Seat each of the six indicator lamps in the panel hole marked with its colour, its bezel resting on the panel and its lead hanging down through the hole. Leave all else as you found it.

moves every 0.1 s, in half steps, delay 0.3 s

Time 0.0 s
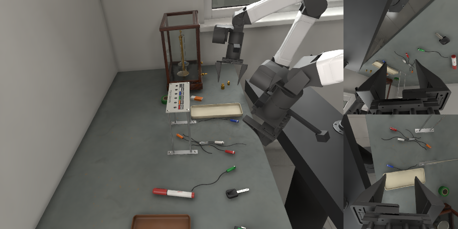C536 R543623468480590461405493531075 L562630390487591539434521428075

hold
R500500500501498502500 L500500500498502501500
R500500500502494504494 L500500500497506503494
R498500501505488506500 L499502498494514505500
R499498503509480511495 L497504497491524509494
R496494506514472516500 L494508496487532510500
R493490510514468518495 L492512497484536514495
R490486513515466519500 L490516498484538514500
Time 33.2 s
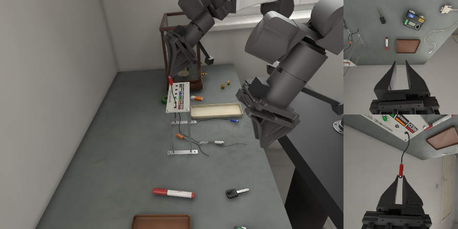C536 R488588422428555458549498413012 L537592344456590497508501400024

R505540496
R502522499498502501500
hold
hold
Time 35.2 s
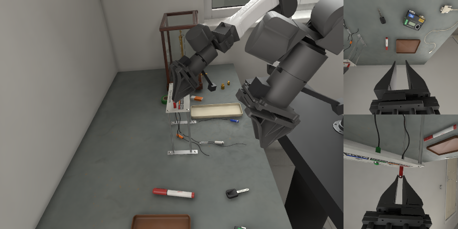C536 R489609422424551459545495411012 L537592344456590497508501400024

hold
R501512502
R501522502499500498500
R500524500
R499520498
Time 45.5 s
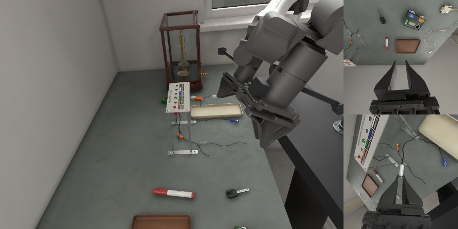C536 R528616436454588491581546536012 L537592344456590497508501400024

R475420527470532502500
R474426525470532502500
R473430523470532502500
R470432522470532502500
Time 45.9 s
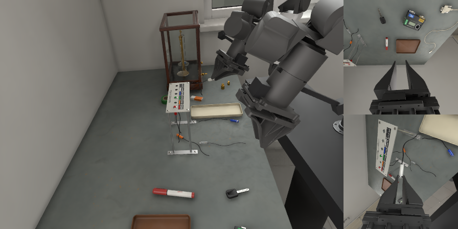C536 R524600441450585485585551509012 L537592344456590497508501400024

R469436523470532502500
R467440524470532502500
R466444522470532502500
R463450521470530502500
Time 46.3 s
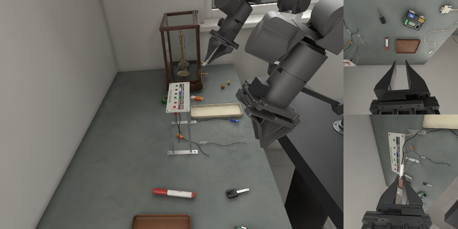C536 R519587445445581479583552481012 L537592344456590497508501400024

R462454519468530501500
R462456517468530501500
R459462516467530504500
R458468514467530504500
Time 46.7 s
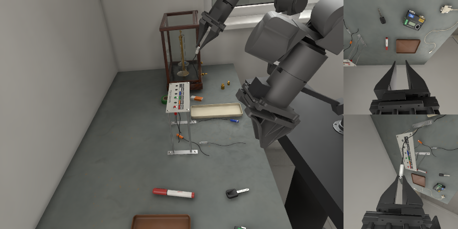C536 R512576449439575476575547454012 L537592344456590497508501400024

R457474513467528504500
R454478510469526503500
R455486507470524502500
R458492504473520503500
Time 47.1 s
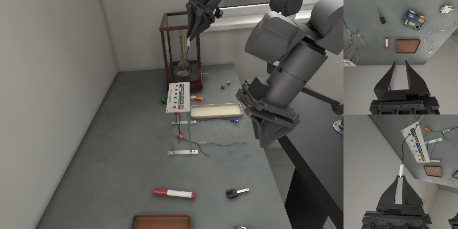C536 R504568452432569473563536432012 L537592344456590497508501400024

R463498501477516504500
R466502498480514505500
R470506496482514504500
R470510496483512501500
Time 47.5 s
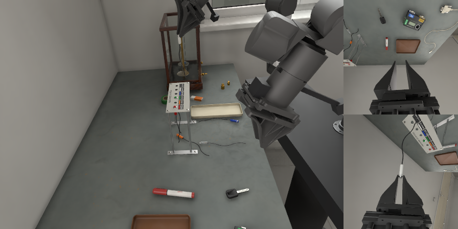C536 R496566454427562472551522417012 L537592344456590497508501400024

R473508494485510500500
R480508496487508501500
R487504495
R494502496496502502500
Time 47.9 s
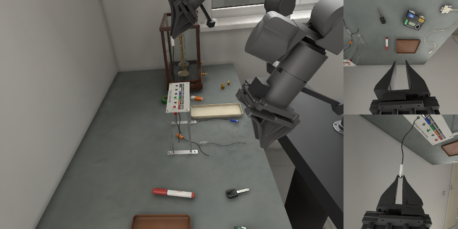C536 R491566454423557472543513410012 L537592344456590497508501400024

R497500499
hold
hold
R497506499
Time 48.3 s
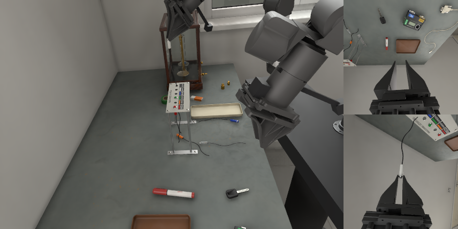C536 R488567453422555471539508408012 L537592344456590497508501400024

R497512499500500500500
R497518499
R497520499
R500520496
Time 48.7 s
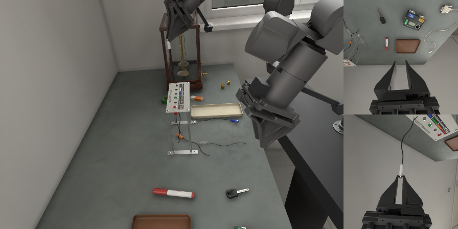C536 R488568453422555472539508408012 L537592344456590497508501400024

R502520495
R504522494
R506522493
R505514496
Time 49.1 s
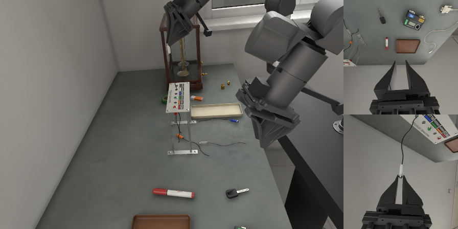C536 R488572452422556471539508408012 L537592344456590497508501400024

hold
R500500500498502501500
hold
hold
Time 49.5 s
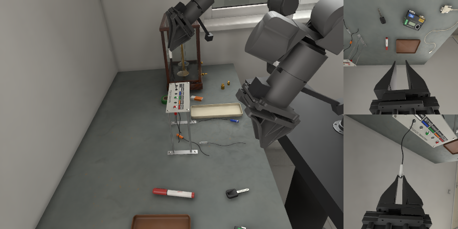C536 R489576451422556471539508408012 L537592344456590497508501400024

R502510499
R503524497498502501500
R508550490496506500500
R510572483493508499500
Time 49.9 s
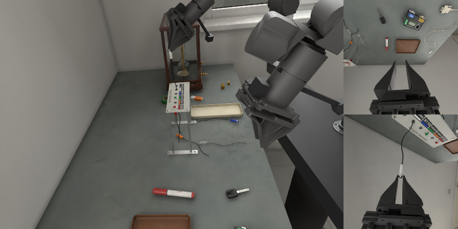C536 R489576451422556472539508408012 L537592344456590497508501400024

R511590491492508497500
R507594501490508498500
R502588510493506499500
R497574512494506501500
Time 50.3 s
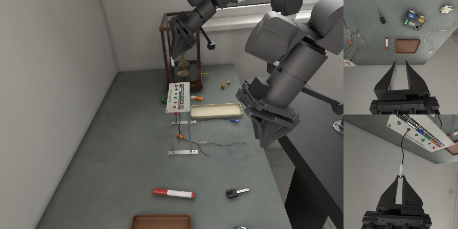C536 R490585450421555472536505407012 L537592344456590497508501400024

R495554509496504500500
R497532503
R498516501
hold
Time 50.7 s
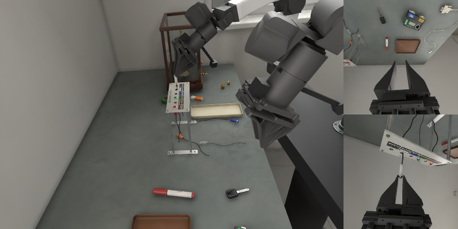C536 R491602451421555473532500405012 L537592344456590497508501400024

hold
hold
R500504500497500503500
R501506502498500505500
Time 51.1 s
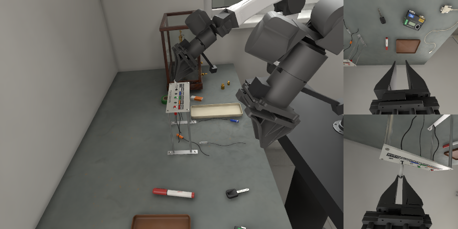C536 R490606451421555473532500405012 L537592344456590497508501400024

R502506504499500507500
R501504502499500507500
R500506500
R498508501
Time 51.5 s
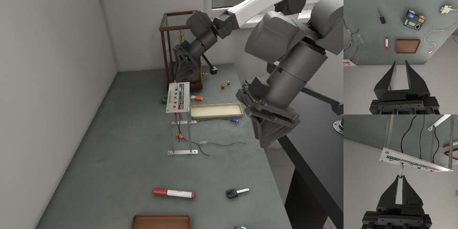C536 R490607452420553473531500405012 L537592344456590497508501400024

R498508501
R500510500
R503514501
R508516503
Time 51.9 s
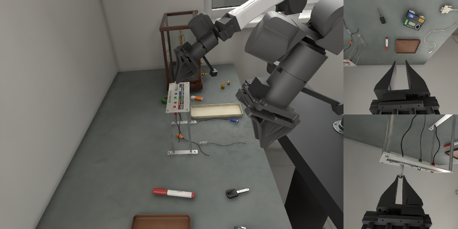C536 R490608452418551473531500405012 L537592344456590497508501400024

R505516502
R501518502
hold
hold
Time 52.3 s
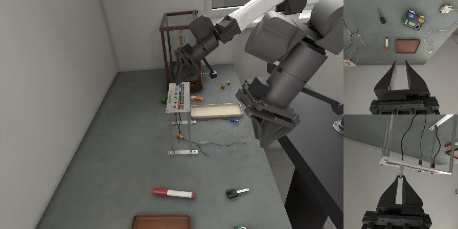C536 R490610452418550473531500405012 L537592344456590497508501400024

hold
R501512502499500498500
R501520502497500497500
R501522502
